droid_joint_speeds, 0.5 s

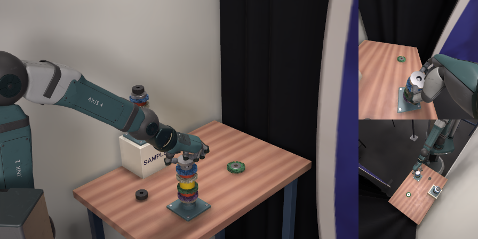R joints 42 -3 133 6 36, 423 -284 149, 38 14 -91, 34 -94 0, 26, tips 16 19 106, 16 76 107, 6 45 63. Torso joints 531. Base. Camera -677 -455 847, 88 14 -46, 13 -99 -6

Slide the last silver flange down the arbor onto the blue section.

[0.00, 0.05, 0.04, -0.09, 0.00, 0.89, 0.000, 0.000, 0.000, 0.000, 0.000, 0.000, 0.000, 0.000, 0.000, 0.000, 0.000, 0.000, 0.000]
